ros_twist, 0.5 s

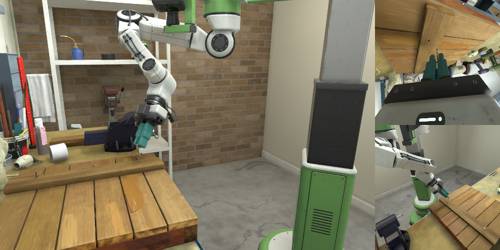R 465 388 1044, 3 64 -77, -96 24 16, 9. Camera 34 1024 1298, 38 -89 -25, -92 -39 0

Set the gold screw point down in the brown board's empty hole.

twist: {linear: {x: 0.009, y: -0.021, z: -0.025}, angular: {x: 0.01, y: -0.33, z: 0.51}}
gripper: {position: 0.000}
